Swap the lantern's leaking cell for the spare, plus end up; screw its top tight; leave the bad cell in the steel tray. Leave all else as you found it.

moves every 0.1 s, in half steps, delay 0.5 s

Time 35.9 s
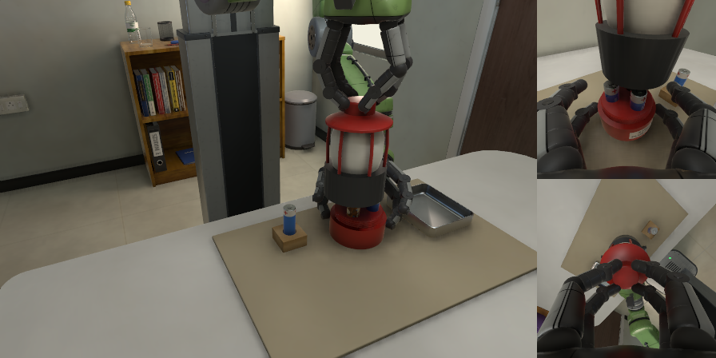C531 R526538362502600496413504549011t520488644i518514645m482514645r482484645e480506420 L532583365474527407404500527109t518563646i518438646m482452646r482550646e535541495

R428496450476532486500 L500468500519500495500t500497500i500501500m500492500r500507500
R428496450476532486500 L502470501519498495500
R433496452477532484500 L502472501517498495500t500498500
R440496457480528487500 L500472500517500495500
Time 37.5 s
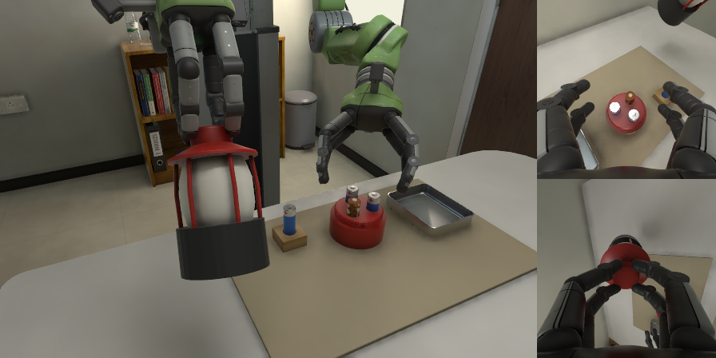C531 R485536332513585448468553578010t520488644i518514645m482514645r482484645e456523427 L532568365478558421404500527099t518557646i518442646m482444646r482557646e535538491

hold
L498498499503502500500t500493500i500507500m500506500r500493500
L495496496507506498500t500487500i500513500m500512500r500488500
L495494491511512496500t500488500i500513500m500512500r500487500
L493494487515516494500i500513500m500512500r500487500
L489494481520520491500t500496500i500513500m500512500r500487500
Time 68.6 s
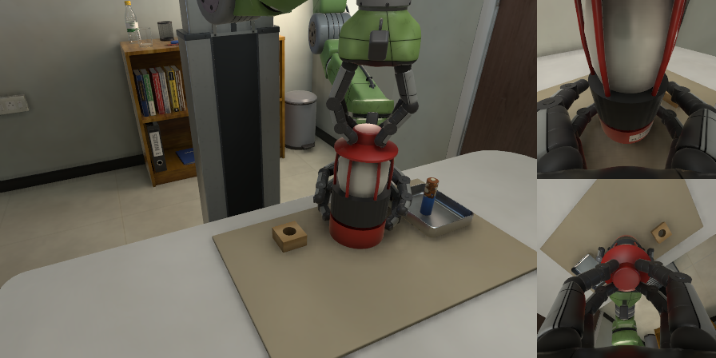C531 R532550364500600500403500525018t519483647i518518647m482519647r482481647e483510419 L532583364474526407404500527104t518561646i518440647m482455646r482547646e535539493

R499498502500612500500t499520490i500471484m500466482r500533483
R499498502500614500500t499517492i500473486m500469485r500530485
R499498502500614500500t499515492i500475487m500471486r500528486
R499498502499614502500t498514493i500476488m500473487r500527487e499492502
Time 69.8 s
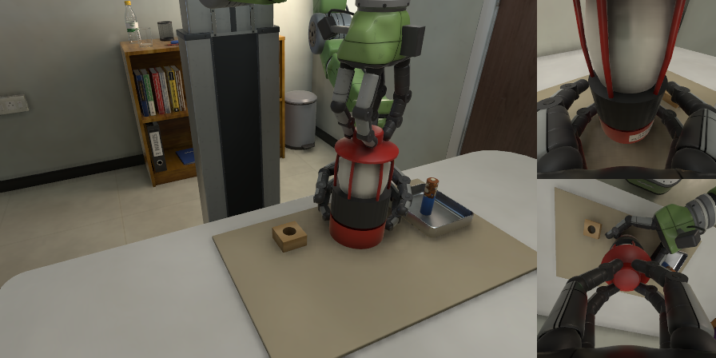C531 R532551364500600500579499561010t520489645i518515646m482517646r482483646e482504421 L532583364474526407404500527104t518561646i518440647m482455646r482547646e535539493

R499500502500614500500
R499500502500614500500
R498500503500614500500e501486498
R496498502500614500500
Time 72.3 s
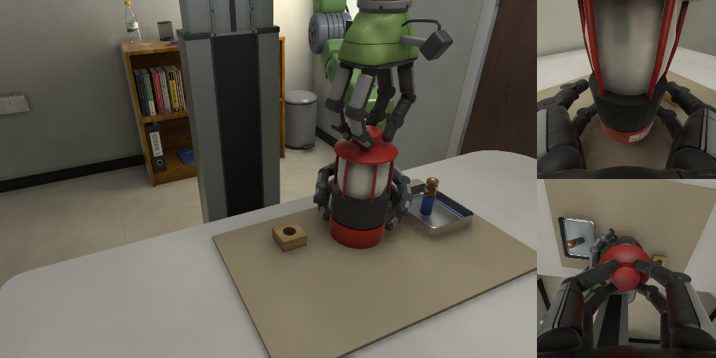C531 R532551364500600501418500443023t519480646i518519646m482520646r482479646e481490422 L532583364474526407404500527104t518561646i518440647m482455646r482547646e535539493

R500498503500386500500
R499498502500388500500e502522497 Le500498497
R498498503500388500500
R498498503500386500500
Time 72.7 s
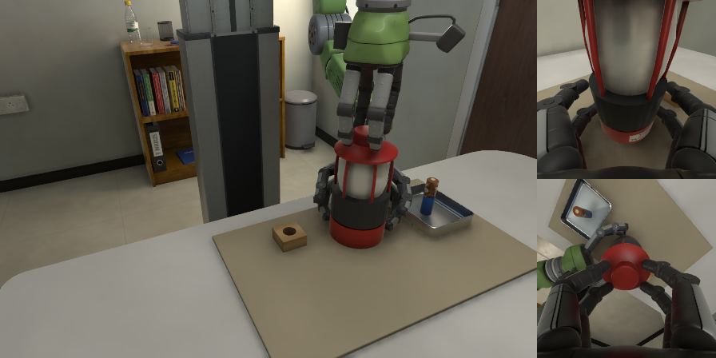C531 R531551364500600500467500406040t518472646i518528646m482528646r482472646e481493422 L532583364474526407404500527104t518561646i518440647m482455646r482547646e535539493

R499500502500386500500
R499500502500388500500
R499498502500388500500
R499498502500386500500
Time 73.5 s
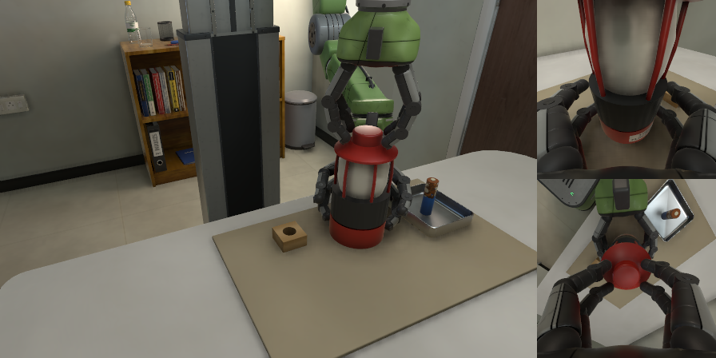C531 R532551364500600499597500477038t519473646i518527646m482528646r482473646e481501422 L532583364474526407404500527104t518561646i518440647m482455646r482547646e535539493

R499500502500386500500
R499500502500388500500
R499498502498388499500
R499498502498386499500
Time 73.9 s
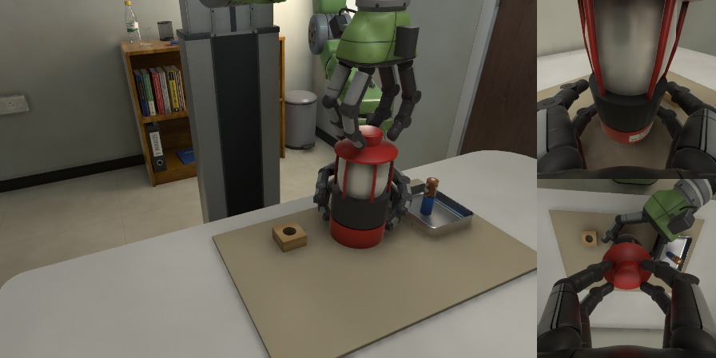C531 R532551364501600500587500549038t519473646i518527646m482528646r482473646e481505421 L532583364474526407404500527104t518561646i518440647m482455646r482547646e535539493

R498498503499386502500
R498498503500386500500
R498498503500386500500
R499498502500392500500
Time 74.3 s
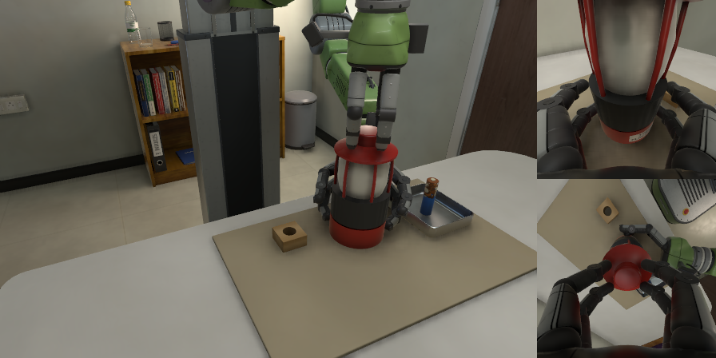C531 R532551364500600501512499599038t519473646i518527646m482528646r482473646e482507420 L532583364474526407404500527104t518561646i518440647m482455646r482547646e535539493

R500498503500414500500
R499498502500442500500
R499498502498470499500
hold
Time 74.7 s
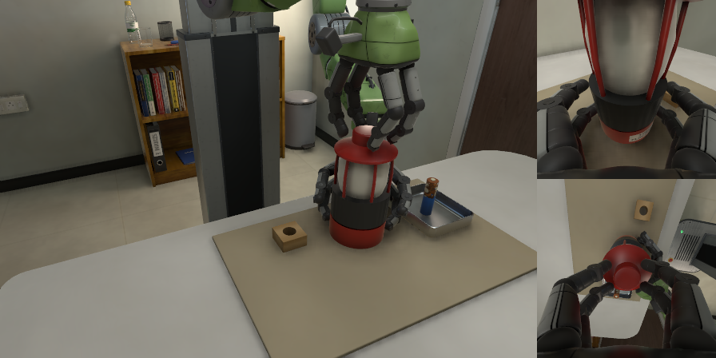C531 R532551364500600501434500575038t519473646i518527646m482528646r482473646e482509420 L532583364474526407404500527104t518561646i518440647m482455646r482547646e535539493

hold
hold
R499498504500504500500t500505500i500495500m500495500r500505500
R499498504500508500500t500510500i500489500m500489500r500511500
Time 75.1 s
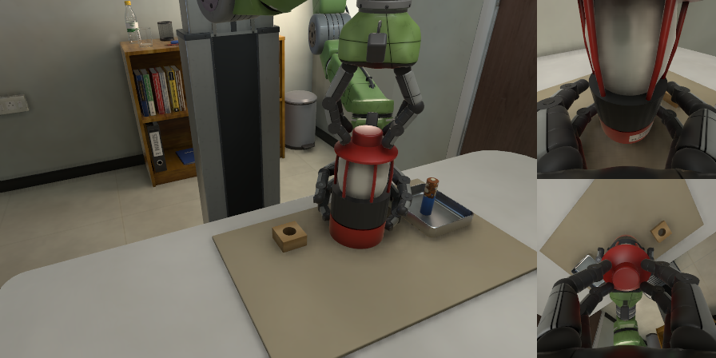C531 R532551364500600501402499521038t519473646i518527646m482528646r482473646e483510419 L532583364474526407404500527104t518561646i518440647m482455646r482547646e535539493

R500498503500516500500t500511500i500489500m500489500r500512500
R500498503500528500500t500511500i500488500m500488500r500512500
R499498502500546500500t500502499i500496498m500495498r500505498
R498500503500568500500t500511494i500481491m500481491r500518491
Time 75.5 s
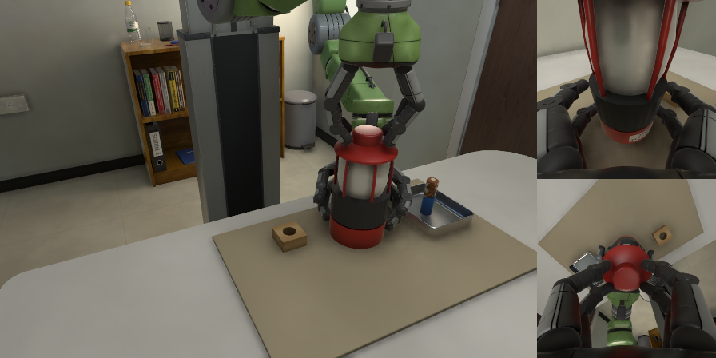C531 R532551364500600500401500517038t519473646i518527646m482528646r482473646e483510419 L532583364474526407404500527104t518561646i518440647m482455646r482547646e535539493

R498500503500590500500t500521488i500468482m500467481r500531482e500500500
R499498502500606500500t500526486i500464478m500463478r500537478
R499496502500616500500
R499496502500616500500t499523488r500536478
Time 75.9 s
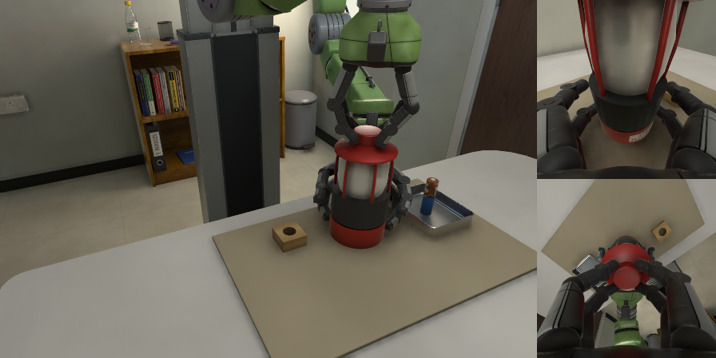C531 R532551364500600500404500529019t519483647i518518647m482519647r482483647e483510420 L532583364474526407404500527104t518561646i518440647m482455646r482547646e535539493

R499496502499616502500
R499496502499616502500
R499496504500616500500e500492500 Le500498497
R498496503498616499500
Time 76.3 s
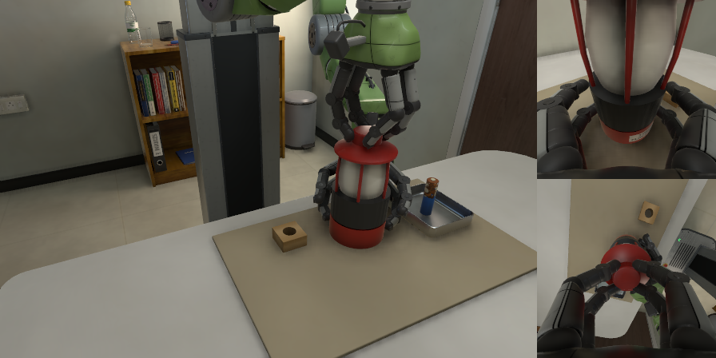C531 R532551364500600501439500579014t519485645i518516645m482516645r482484646e483509420 L532583364474526407404500527104t518561646i518440647m482455646r482547646e535539493

R499498502500618500500
R499498502500616500500
R499496502500616500500
R499496502500616500500
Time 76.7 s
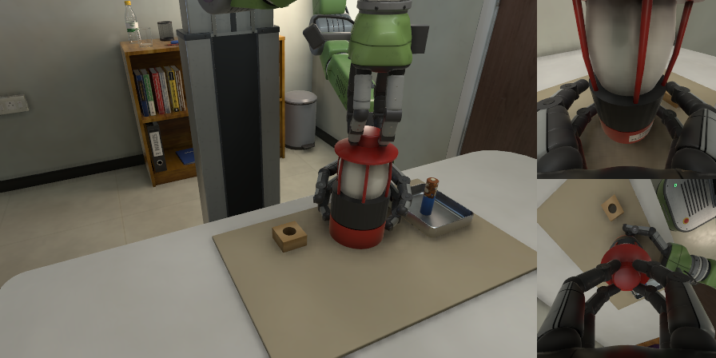C531 R532551364500600500510500600014t519486645i518516645m482516645r482484646e482506421 L532583364474526407404500527104t518561646i518440647m482455646r482547646e535539493

R499496502500616500500e501484498
R498496503500616500500
R499496504500616500500
R499498504500616500500
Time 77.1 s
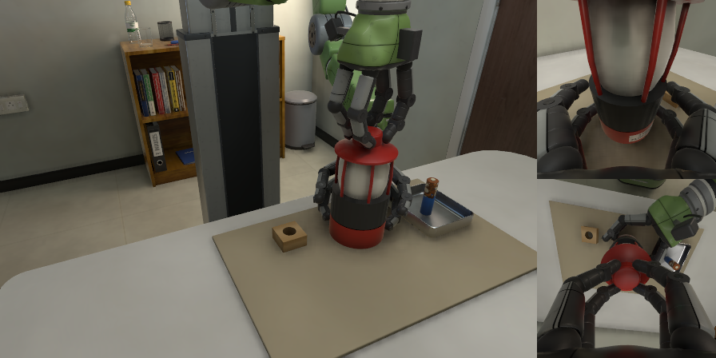C531 R532551364500600500588500548014t519486645i518516645m482516645r482484645e481504421 L532583364474526407404500527104t518561646i518440647m482455646r482547646e535539493

R499496502500616500500e502482497
R499496502500612500500
R499496502500588500500
R499496502500560500500
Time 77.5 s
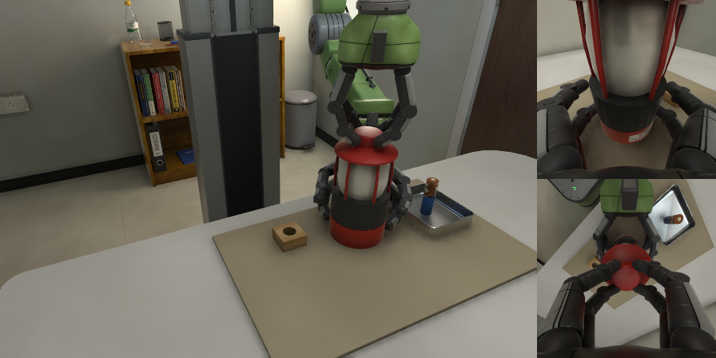C531 R532551364500600500597500476014t519486645i518516645m482516645r482484645e481501422 L532583364474526407404500527104t518561646i518440647m482455646r482547646e535539493

R499496502500530500500
hold
hold
hold
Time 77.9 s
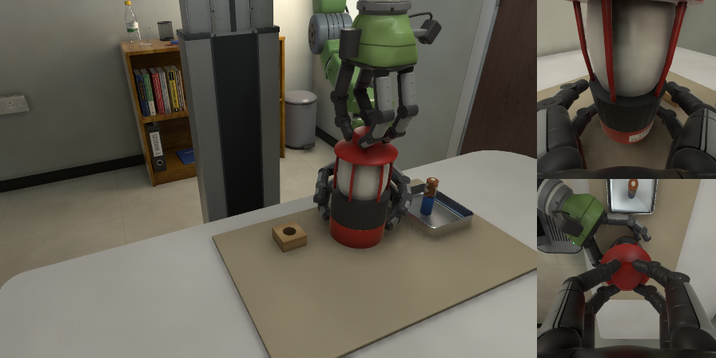C531 R532552364500600500536500407014t519486645i518516645m482516645r482484645e481497422 L532583364474526407404500527104t518561646i518440647m482455646r482547646e535539493

hold
R499496504
R499494504
hold
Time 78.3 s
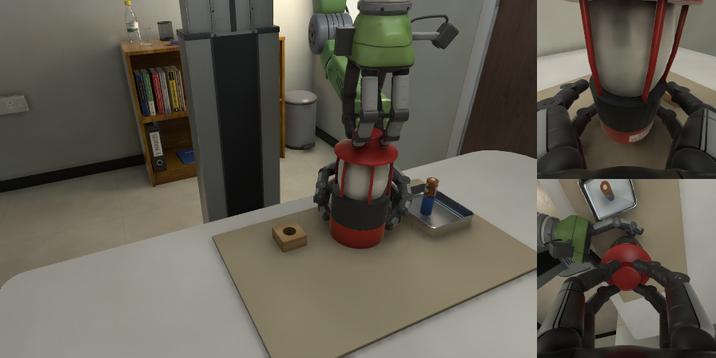C531 R532552364499600500509500400014t519486645i518516645m482516645r482484645e481495422 L532583364474526407404500527104t518561646i518440647m482455646r482547646e535539493

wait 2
R499496502501512498500
R499496502501524498500
R499494502500528500500
R499494502500530500500e500498497
R500494503500530500500
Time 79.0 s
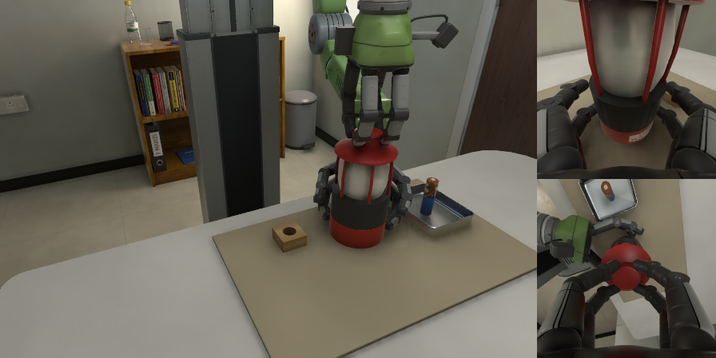C531 R532552364499600500510500400014t519486645i518516645m482516645r482484646e481496422 L532583364474526407404500527104t518561646i518440647m482455646r482547646e535539493

R499494502500528500500
R499494502500528500500
R499494502500530497500
R499494502500530497500
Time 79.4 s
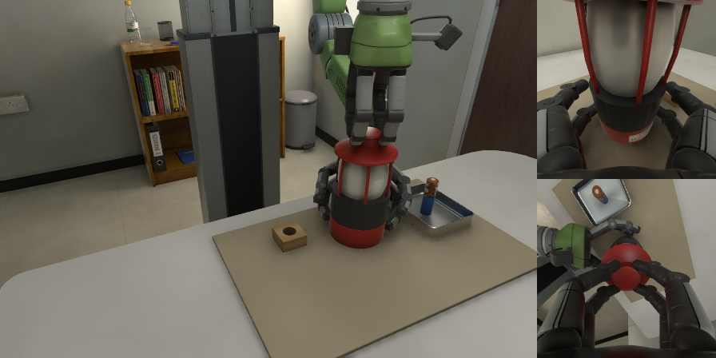C531 R532552364499600500493500400014t519486645i518516645m482516645r482484645e481495422 L532583364474526407404500527104t518561646i518440647m482455646r482547646e535539493

R498496503500530500500
R499496502500530500500i501464478m501465479r501536478
R500494503500530500500i501464478m501465479r501536478
R500494503500524500500i501464478m501465479r501536478
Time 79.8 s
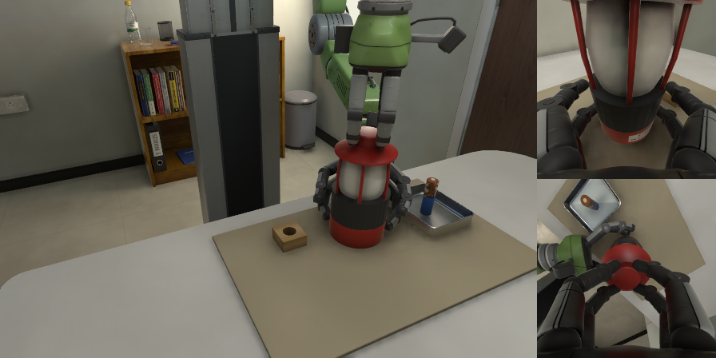C531 R532552364499600500473500404014t519486645i518516645m482516645r482484645e481494422 L532583364473526407404500528104t518561646i518440647m482455647r482546646e535539493

R499494502498516499500i501464478m501465479r501536478
R498494503500512497500i501464478m501465479r501536478
R498496503501514498500i501464478m501465479r501536478
R499496502500514500500i501464478m501465479r501536478
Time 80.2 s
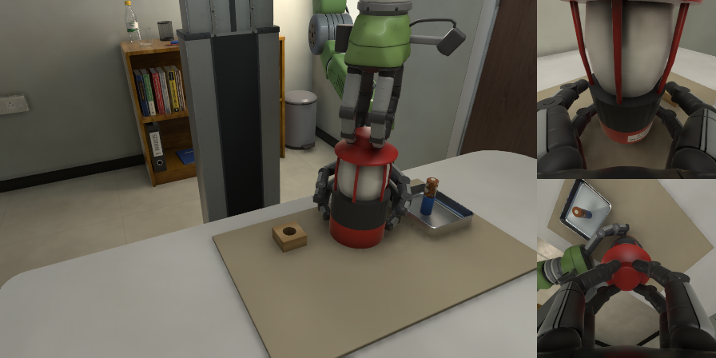C531 R532552364499600500454500411014t519486645i518516645m482516645r482484645e481493422 L532583364472526407404500528104t518561646i518440647m482454647r482546646e535539493

R499496502500514500500 L500498500499494502500
R499498502500498500500 L499498502500500500500
R498498503500496500500
hold
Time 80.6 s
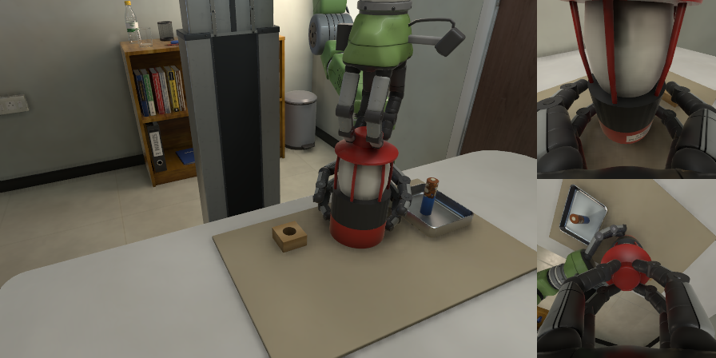C531 R532552364500600500446500416013t519486645i518515645m482516645r482484646e481493422 L532583364472526408404500529104t518561646i518440647m482454647r482545646e535539493

R498498503
hold
Ri500465479 Li500501500m500537492r500466493
Rt499513493i500476487m500476487r500525487 L499498502500496500500m500513499r500488499
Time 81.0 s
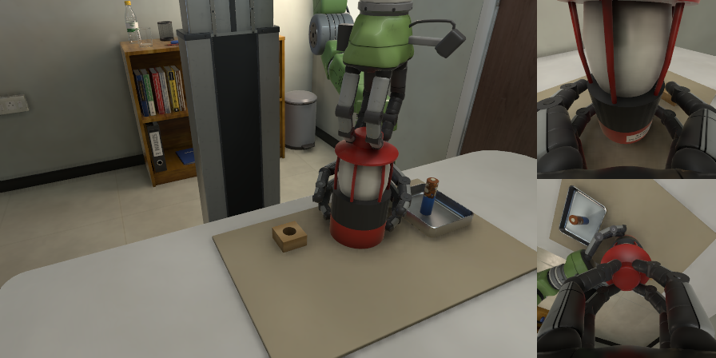C531 R532552364499600500446500416013t520487645i518515645m482516645r482484646e481492422 L532583364470526408405500531104t518561646i518440647m482453647r482545645e535539493

Rt499494500i500500498m500500498r500501498 Lt500501500i500499500m500499500r500500501
Rt499480502i500518501m500517501r500483501 Lt500502500i500498500m500499500r500501500
R499496502t499478502i500522502m500521502r500479501 L500498503t500503500i500497500m500499500r500501500
R499488502t499481502i500523502m500522502r500478501 L501494508503500500500t500503500i500496500m500498500r500501500
R498480503t500493500i500510500m500510500r500490500 L503490518507500498500t500505500i500494500m500493500r500506500
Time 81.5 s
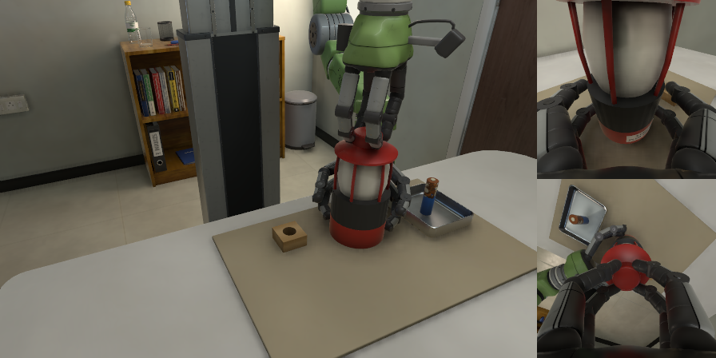C531 R532552364499600500445500416013t520487645i518515645m482516645r482484646e481492422 L532583364471526408405500531104t518561646i518440647m482453647r482545645e535539493

R493468505497500498500t500499500i500502500m500502500r500498500 L509482530511500496500t500503500i500494500m500485500r500514501
R485462506494500495500t500502500i500498500 L512474543515500494500t500499500i500497500m500488500r500515501
R469466506490500490500 L512466548521500493500t500497500i500501500
R454474509484500485500m500499500 L514464547525500492500i500503500m500499499r500504500
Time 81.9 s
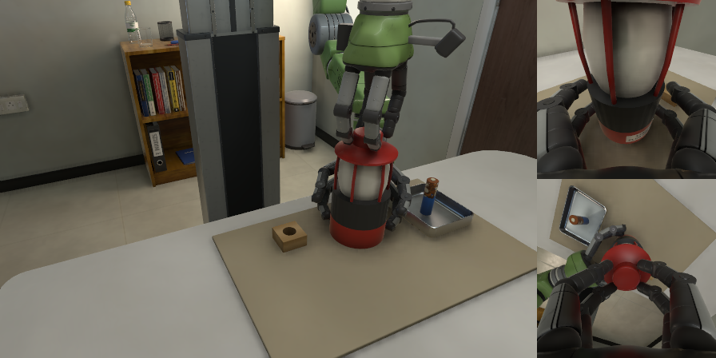C531 R532551364499600500445500417041t519470646i518527646m482527646r482473646e481492422 L532583364472526408404500529107t518562646i518439647m482451647r482547646e535539493

R442482512478500480500 L512460540527500491500t500499500i500504500
R436486513475500477500 L509456533530500491500
R434488512475500477500e429564566 L509454527530500491500e501488496
R436490513475500477500e435566566 L508456525532500489500e503484484
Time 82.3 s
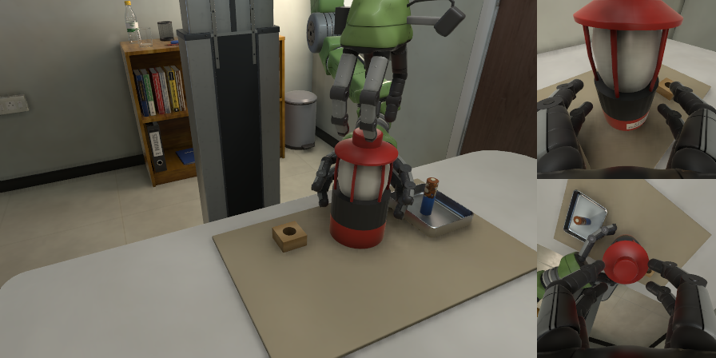C531 R531546364501600498445499417057t519464647i518537647m482537647r482464646e479491424 L533580370472534410404500530117t518566646i518433647m482438647r482559647e534539499

R439492512476500478500 L507458523530500491500
R443490511479500481500 L507460521527500491500
R457494509484500485500 L505472517521502493500
R472496506489500491500 L501482511514502496500
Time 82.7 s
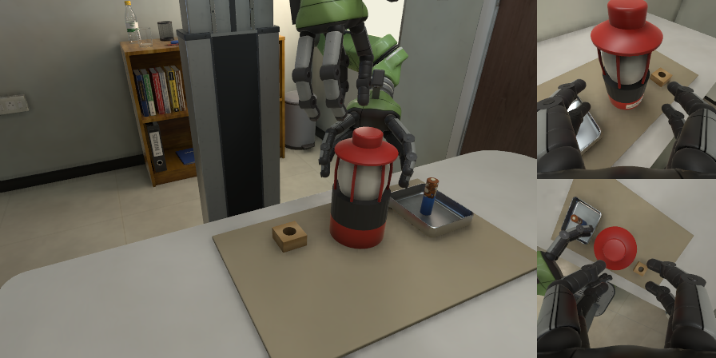C531 R520541366516597483444495417055t518465647i518536647m482536647r482464646e465499436 L536572379475552419404500530111t518564646i518437647m482438647r482563647e533536505

R488498503495500496500
R496500502498500499500 L499496502
hold
hold
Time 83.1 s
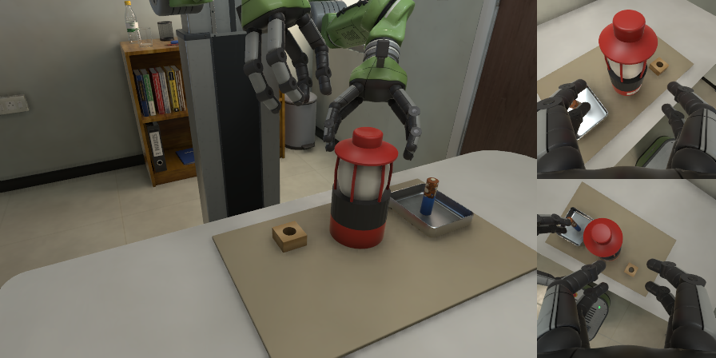C531 R507538368531589466443489419055t518465647i518536647m482536647r482464646e451510451 L538564385480570431404500529110t518564646i518437647m482437646r482563647e533533502

hold
hold
hold
R502500501 L500500503
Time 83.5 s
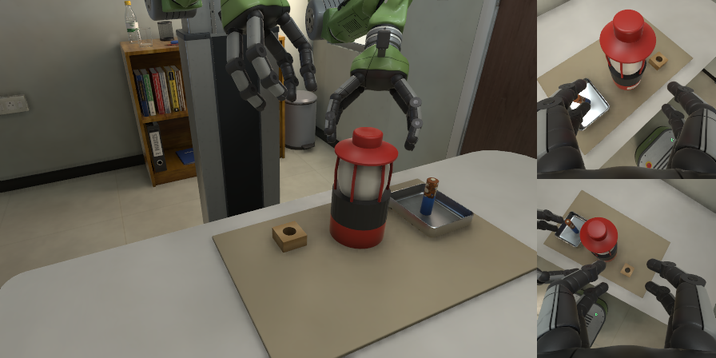C531 R504538368536585462442488419055t518465647i518536647m482536647r482464646e448513455 L539562386481574436404500529110t518564646i518437647m482437646r482563647e534532500

hold
R500500503
hold
hold
hold
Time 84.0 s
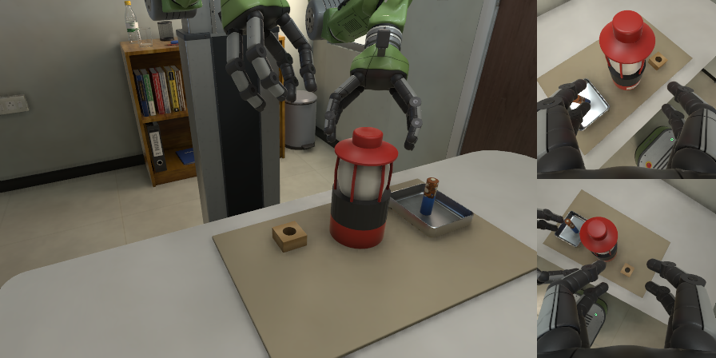C531 R504538368535585462442488419055t518465647i518536647m482536647r482464646e448513455 L539562386480574436405500530110t518564646i518437647m482437646r482563647e534531500

hold
hold
hold
hold
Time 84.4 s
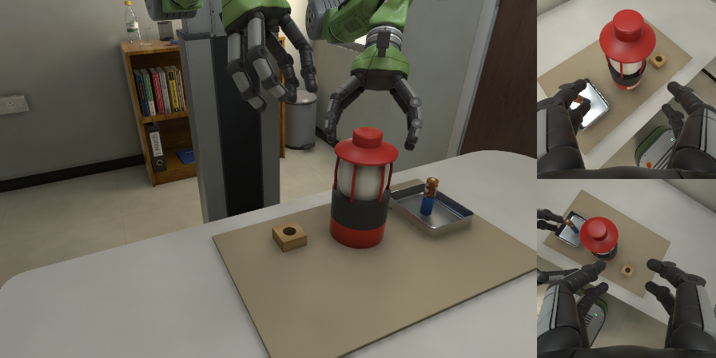C531 R504538368535585462442488419055t518465647i518536647m482536647r482464646e448513455 L539562386480574436405500530110t518564646i518437647m482437646r482563647e534532500

hold
hold
hold
hold
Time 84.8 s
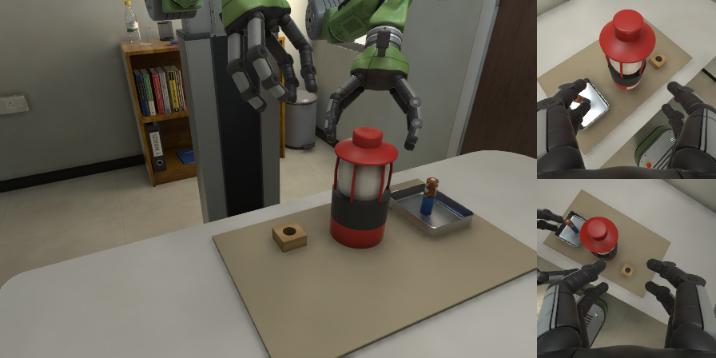C531 R504538368535585462442488419055t518465647i518536647m482536647r482464646e448513455 L539562386480574436405500530110t518564646i518437647m482437646r482563647e534532500

done
